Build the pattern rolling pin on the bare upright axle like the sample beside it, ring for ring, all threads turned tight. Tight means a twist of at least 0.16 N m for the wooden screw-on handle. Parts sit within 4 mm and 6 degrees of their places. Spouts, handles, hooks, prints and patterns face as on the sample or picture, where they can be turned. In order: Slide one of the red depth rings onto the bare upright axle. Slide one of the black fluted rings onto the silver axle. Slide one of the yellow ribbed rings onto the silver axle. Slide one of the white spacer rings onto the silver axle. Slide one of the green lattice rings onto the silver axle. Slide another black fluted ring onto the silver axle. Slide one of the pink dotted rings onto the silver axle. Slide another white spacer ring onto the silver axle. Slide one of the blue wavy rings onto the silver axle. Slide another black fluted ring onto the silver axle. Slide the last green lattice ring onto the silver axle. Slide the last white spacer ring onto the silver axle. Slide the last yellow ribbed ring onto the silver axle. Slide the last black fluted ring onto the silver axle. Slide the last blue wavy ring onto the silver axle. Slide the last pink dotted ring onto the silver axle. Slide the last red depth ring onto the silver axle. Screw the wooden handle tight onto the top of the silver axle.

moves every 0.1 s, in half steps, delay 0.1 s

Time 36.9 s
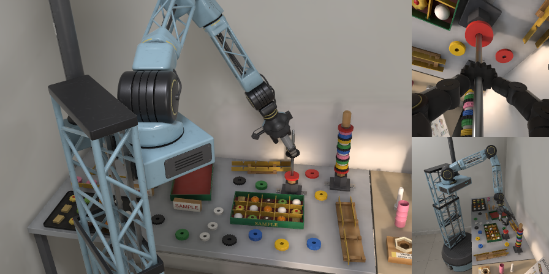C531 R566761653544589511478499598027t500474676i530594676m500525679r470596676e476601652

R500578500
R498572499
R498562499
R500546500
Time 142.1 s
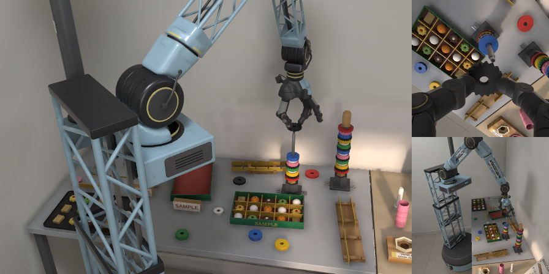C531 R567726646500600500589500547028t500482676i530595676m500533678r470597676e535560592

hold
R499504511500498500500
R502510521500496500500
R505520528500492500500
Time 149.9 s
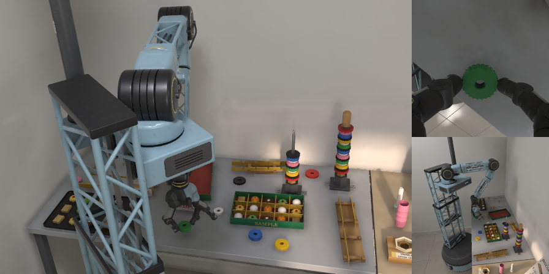C531 R464798596500600500587500550044t500465676i530606672m500532678r470606670e467631658

R502496501e503496499
Re497498501
hold
R500498500
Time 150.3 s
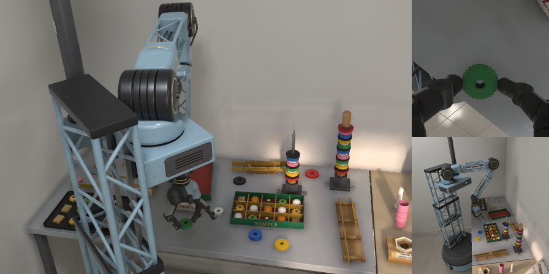C531 R464796597500600500587500549044t500465676i530602674m500532678r470599675e468629658

R507490503500502500500
R516478508500506500500
R532460517500510500500
R548446524500516500500
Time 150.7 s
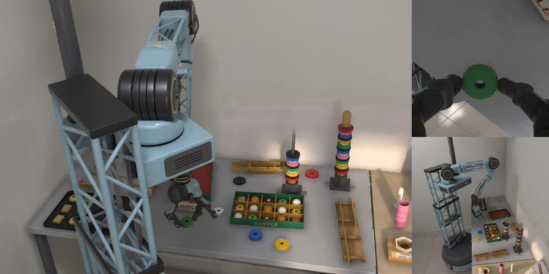C531 R466794597500600500588500547044t500465676i530602674m500532678r470598675e470626658

R562436533500522500500
R571430537500526500500
R575430539499528502500e584390446
R576432540499530502500e577394438
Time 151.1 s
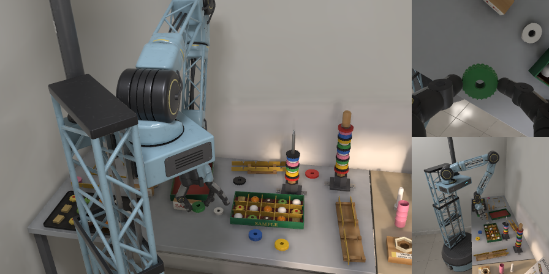C531 R478781604500600500595499533044t500465676i530602674m500532678r470598675e487606651

R577434542500532500500e573400432
R579436543500534500500
R581440544500536500500
R581442544500536500500
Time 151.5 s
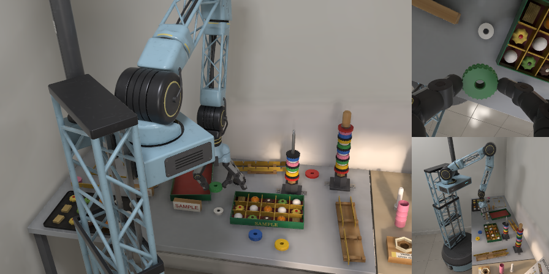C531 R495766613500600500600500509044t500465676i530602674m500532678r470598675e503584636

R581442544500536500500
R583442545500536500500
R583444545500536500500
R585446546500534500500
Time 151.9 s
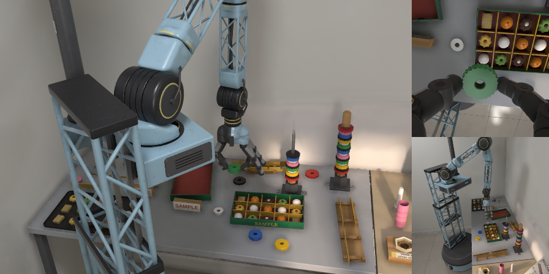C531 R513753623500600500598500481044t500465676i530602674m500532678r470598675e512568621

R585448546500534500500
R585448545500534500500
R585450546500530500500
R589452545501528498500e506484478
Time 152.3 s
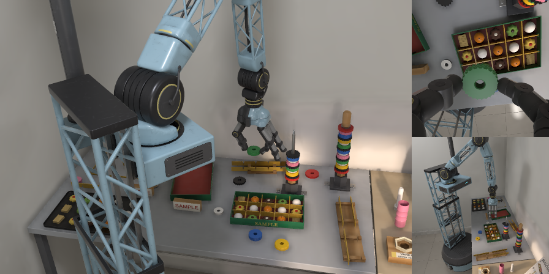C531 R532742633500600500590500456044t500465676i530602674m500532678r470598675e515560612

R589456545501528498500
R589458545500526500500
R582466542500520500500
R573474538500514500500
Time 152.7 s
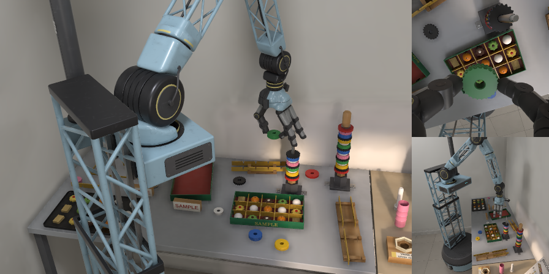C531 R551732643500600500578500438044t500465676i530602674m500532678r470598675e516558609

R554484527501510498500
R533492515501506498500
R513498506
R504500502
